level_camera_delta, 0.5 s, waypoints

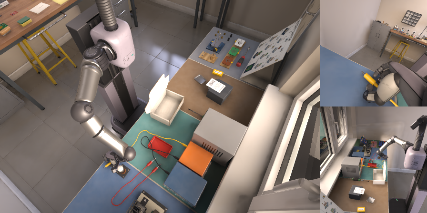R -324 1004 233, -30 87 -38, -78 0 63, 12, tips 14 22 91, 14 57 91, 5 37 62, -8 34 55. Base. Camera 1003, -4 86 51, 100 4 0

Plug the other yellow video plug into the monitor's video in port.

R500500500500500500491t500505499i501491500m500500500r500500499 B500500500
